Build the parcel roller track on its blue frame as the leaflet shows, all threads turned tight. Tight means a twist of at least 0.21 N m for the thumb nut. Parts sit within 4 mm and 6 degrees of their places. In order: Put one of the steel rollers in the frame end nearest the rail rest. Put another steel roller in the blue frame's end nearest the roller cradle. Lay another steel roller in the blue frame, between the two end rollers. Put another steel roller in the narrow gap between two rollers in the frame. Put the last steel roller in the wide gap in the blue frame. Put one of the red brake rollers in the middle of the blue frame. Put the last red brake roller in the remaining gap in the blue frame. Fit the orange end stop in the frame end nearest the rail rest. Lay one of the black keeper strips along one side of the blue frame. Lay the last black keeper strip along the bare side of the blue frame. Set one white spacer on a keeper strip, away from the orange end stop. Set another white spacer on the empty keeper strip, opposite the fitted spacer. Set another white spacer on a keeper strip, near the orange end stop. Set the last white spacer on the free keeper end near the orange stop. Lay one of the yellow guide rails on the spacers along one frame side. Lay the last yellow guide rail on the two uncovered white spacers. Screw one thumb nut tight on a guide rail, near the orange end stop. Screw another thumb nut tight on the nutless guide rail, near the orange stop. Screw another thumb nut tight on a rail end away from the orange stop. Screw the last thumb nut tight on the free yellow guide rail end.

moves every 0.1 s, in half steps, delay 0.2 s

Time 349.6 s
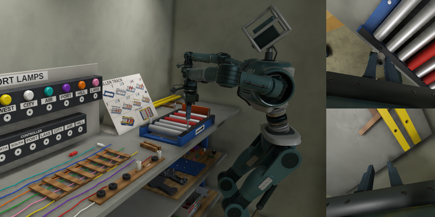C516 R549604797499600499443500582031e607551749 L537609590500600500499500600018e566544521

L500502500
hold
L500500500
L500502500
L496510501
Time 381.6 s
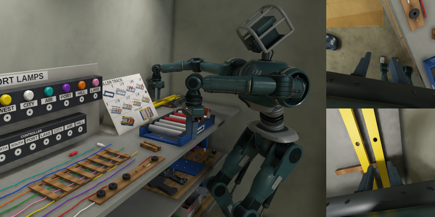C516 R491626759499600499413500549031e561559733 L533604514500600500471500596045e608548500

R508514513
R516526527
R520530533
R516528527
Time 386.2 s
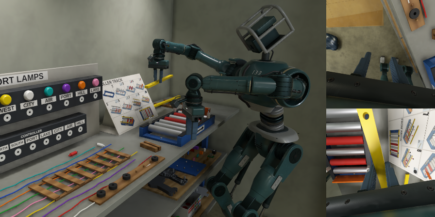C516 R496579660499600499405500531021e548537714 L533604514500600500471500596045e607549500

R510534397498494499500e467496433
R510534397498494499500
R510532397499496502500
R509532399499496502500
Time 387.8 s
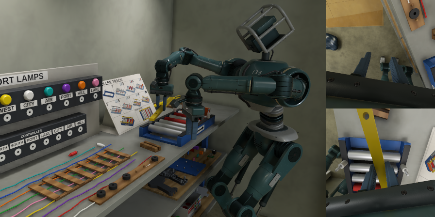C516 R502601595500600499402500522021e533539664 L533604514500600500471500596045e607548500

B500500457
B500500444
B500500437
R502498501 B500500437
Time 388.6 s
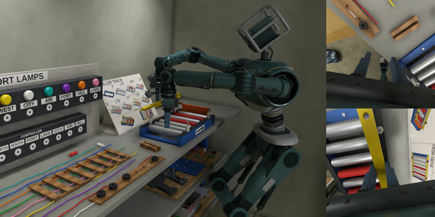C516 R501601633499600499412500547021e547539690 L509604547500600500498500600045e578548512

hold
hold
hold
hold
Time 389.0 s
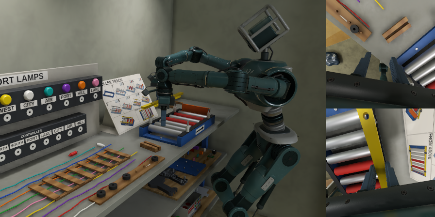C516 R501601637499600499413500550021e550539695 L506604551500600500501500600045e572548515

R500524500
R498546499
R498548499
R500530500
R502516501
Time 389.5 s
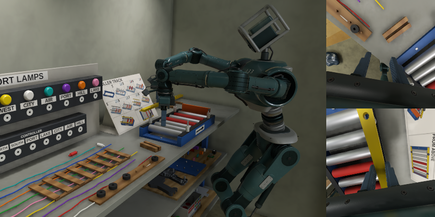C516 R501606637499600499413500550021e550542694 L506604551500600500501500600045e573548515

R500504500
hold
hold
hold
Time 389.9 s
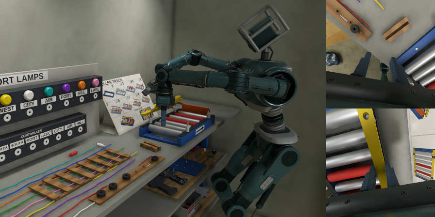C516 R501610637499600499413500550021e549544694 L506604551500600500501500600045e573548515

R500500500
R500504500
R500508500
R500510500
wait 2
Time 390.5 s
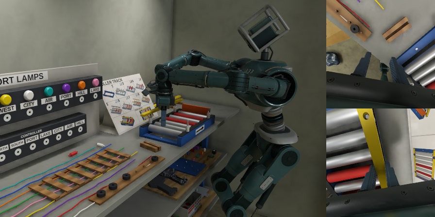C516 R501611637499600499413500550021e549544694 L506604551500600500501500600045e573548515

hold
R501510504
R500520506
R501518498
R502508494500500500500
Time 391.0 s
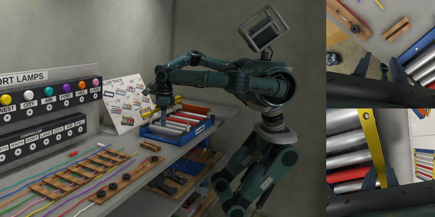C516 R501612638499600499413500550021e549545694 L506604551500600500501500600045e573548515

R502506494
R500506500
R501504503
hold
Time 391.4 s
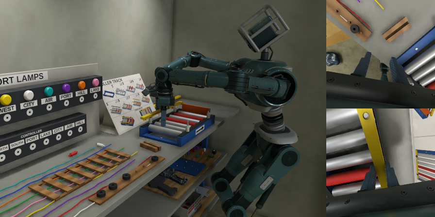C516 R501615637499600499413500550021e549546694 L506604551500600500501500600045e573548515

hold
hold
R500504500
R500510500
hold
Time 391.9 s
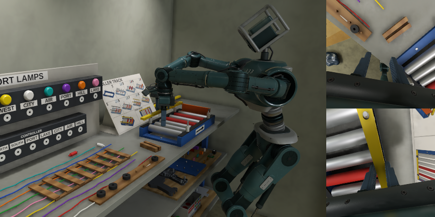C516 R501616637499600499413500550021e549546694 L506604551500600500501500600045e573548515

R500504500500500500511
R500500500
hold
hold
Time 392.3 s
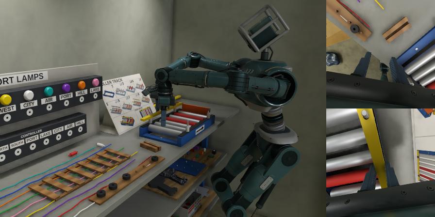C516 R501617637499600499413500550023e548547694 L506604551500600500501500600045e573548515

R499494502
R500470506
R500446519
R501444551500500500497
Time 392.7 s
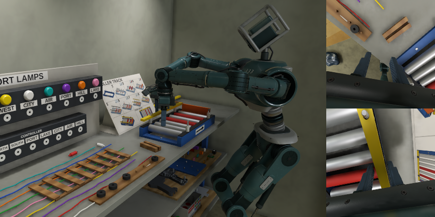C516 R501617637499600499413500550032e548547694 L506604551500600500501500600045e573548515

R500458581
R500478600
R500494606e532494571
R499500608
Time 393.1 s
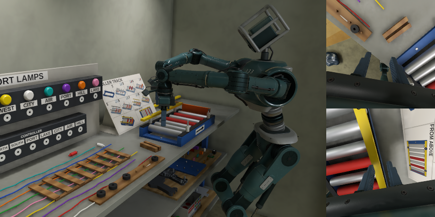C516 R501606648499600499413500550029e552542703 L506604551500600500501500600045e573548515

R498502610
R500502611
R501502609
R499500608
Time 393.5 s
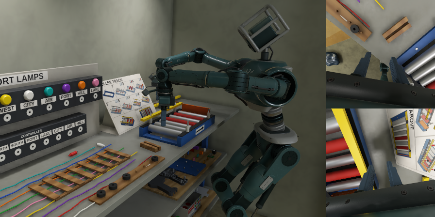C516 R500606671499600499413500550029e559542718 L506604551500600500501500600045e573548515

R499502608
R498502610e533506538
R499502608e531504532
R499500608
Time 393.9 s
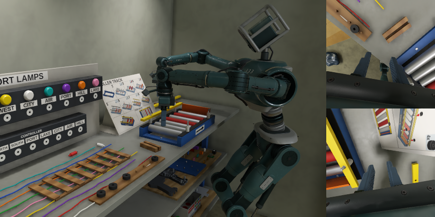C516 R500606694499600499413500550029e567545730 L506604551500600500501500600045e573548515

R499500608
R498502610
R499504608
R500514606
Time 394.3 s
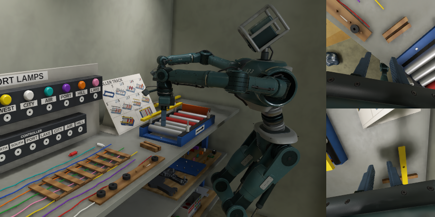C516 R500606718499600499413500550029e574547736 L506604551500600500501500600045e573548515

R499526602
R500550589
R499570574
R498574552
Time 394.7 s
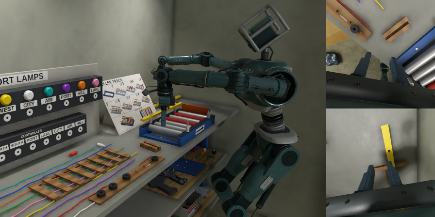C516 R500609741499600498413500550029e576551739 L506604551500600500501500600045e573548515

R499566533502500501500
R498538516
hold
R498500499
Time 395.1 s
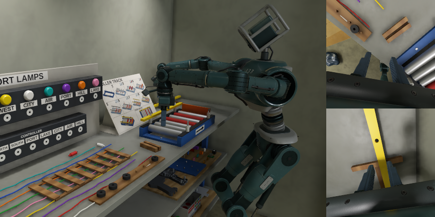C516 R500624753499600499413500550029e573558737 L506604551500600500501500600045e573548515

hold
R502504501
R510514512
R516526525
